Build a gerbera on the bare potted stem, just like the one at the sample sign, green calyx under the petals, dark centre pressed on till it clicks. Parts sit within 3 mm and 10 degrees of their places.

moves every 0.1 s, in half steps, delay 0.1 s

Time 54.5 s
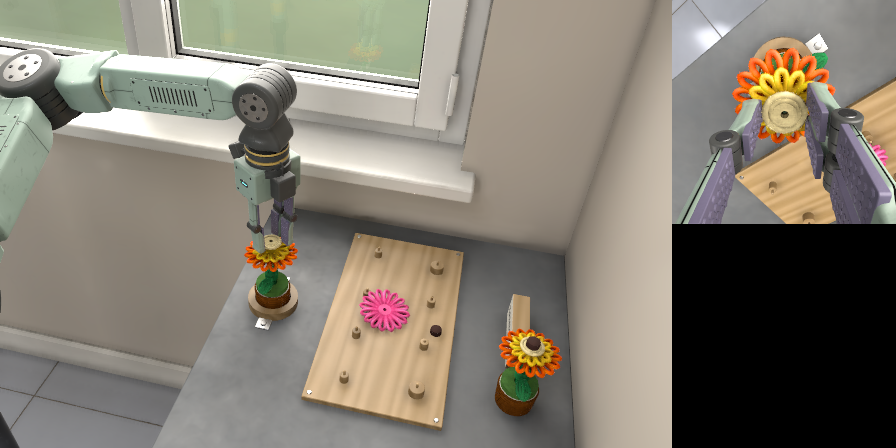C539 R482666445500600500576500565033e395618468

R500510500
R500510500
R500506500
R500504500500500500510
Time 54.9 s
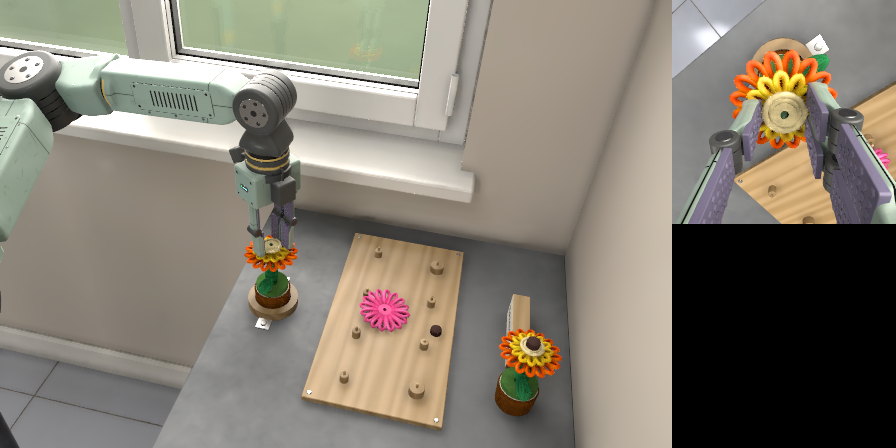C539 R482668445500600501576500565033e395619468

R500502500
hold
hold
hold
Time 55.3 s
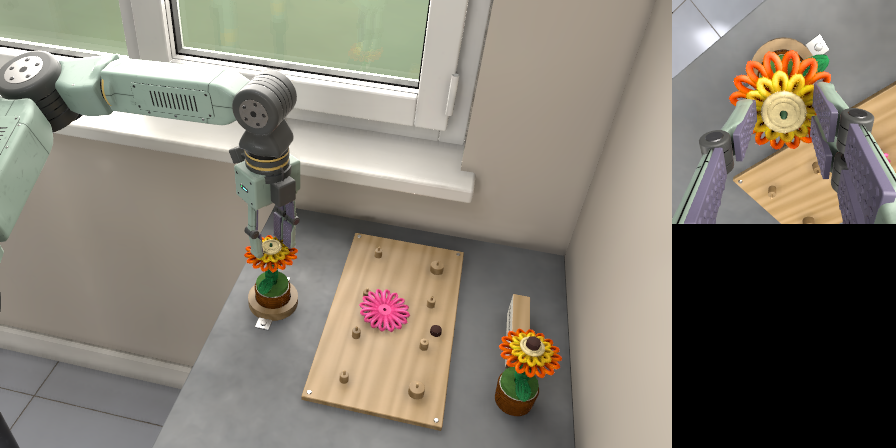C539 R482668445500600501576499565042e395619468

hold
R502488499
R508476497500502500490
R527472493500506500487
R549484487500510500500
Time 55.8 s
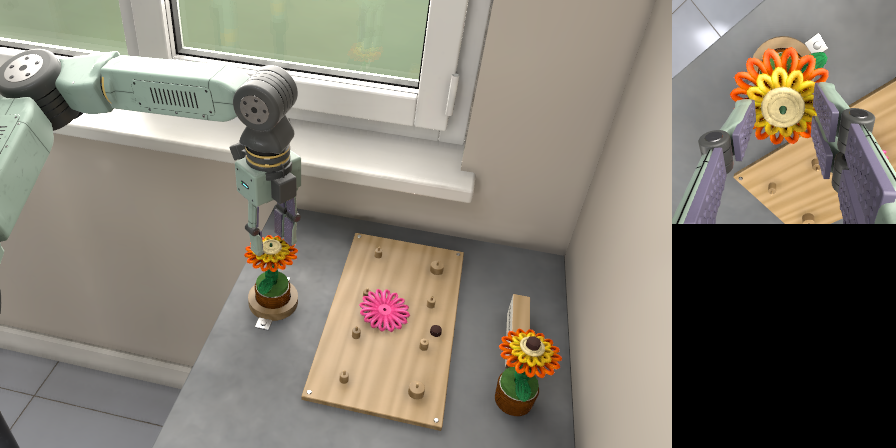C539 R482666444500600500576499565042e396618468

R572506483500514500500
R590524479500516500500e593520487
R596534477500518500500
R597536474500518500500
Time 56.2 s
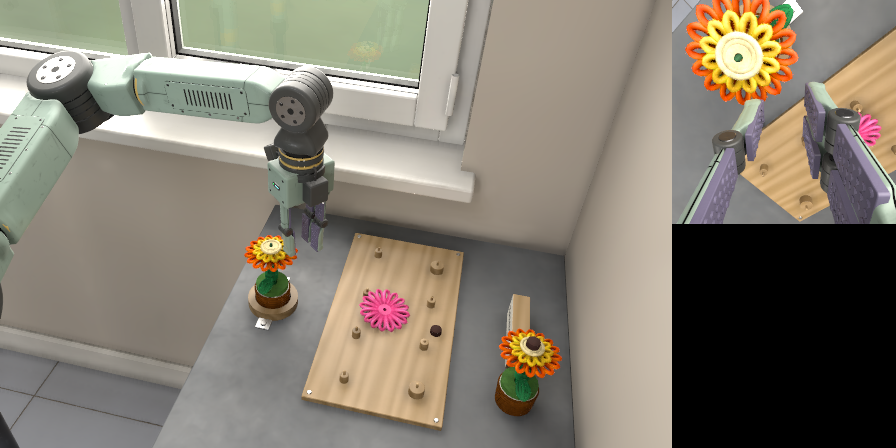C539 R496666441500600500582500558030e411619466

R599536474501520497500
R600536476501520497500
R598538476499518498500
R600538476499518498500
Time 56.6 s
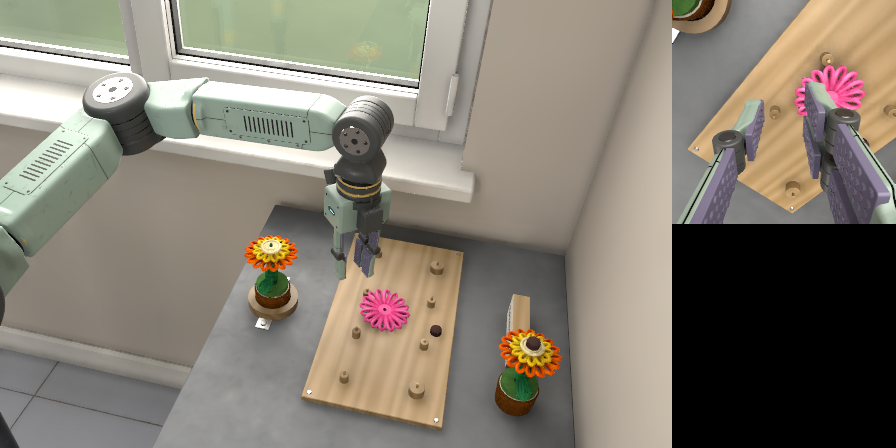C539 R517673436499600500589501546030e430623459

R598536476501518497500
R598534476501518497500
R593536476501518497500
R580534480501516497500
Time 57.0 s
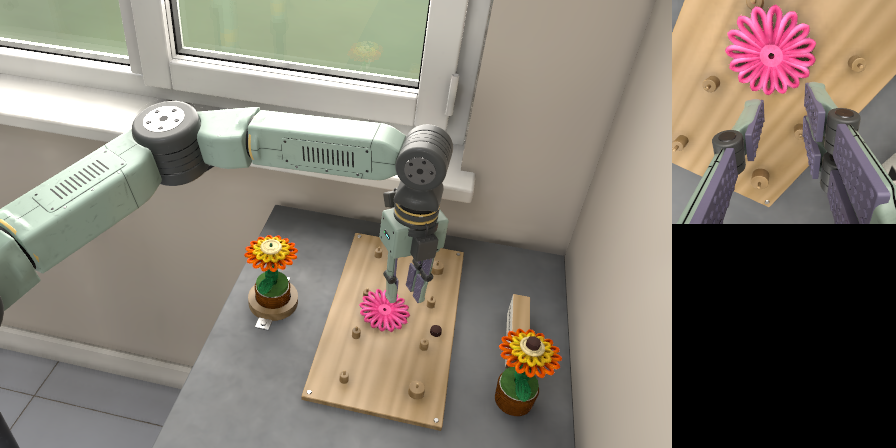C539 R538680431499600499594501533030e450628447

R555530487501510497500
R528526495501506497500
R511516500
R503508501501500497500
